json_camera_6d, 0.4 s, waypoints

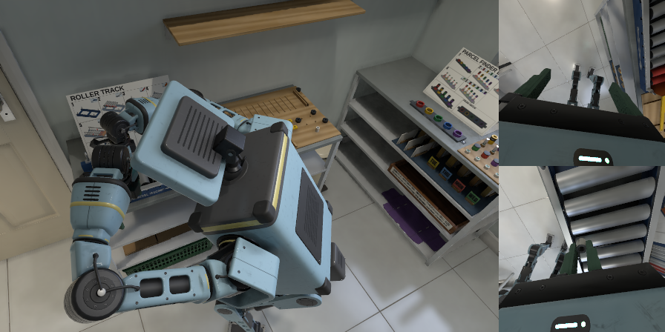R -457 1 1238, -6 66 75, -44 -69 57, 17. L -347 121 947, -7 66 75, 18 -73 66, 110. Base. Camera 1880, 7 -66 -75
{"right": {"position": [-0.457, 0.001, 1.238], "rotation": [-0.897, 0.292, -0.332, -0.438, -0.692, 0.574], "gripper": 0.017}, "left": {"position": [-0.347, 0.121, 0.947], "rotation": [-0.980, -0.184, 0.070, 0.184, -0.731, 0.657], "gripper": 0.110}, "base": [0.000, 0.000, 0.000]}

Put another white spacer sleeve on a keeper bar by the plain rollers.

{"right": {"position": [-0.565, 0.073, 1.165], "rotation": [-0.890, 0.297, -0.345, -0.450, -0.691, 0.565], "gripper": 0.009}, "left": {"position": [-0.347, 0.121, 0.947], "rotation": [-0.980, -0.184, 0.070, 0.184, -0.732, 0.656], "gripper": 0.110}, "base": [0.000, 0.000, 0.000]}
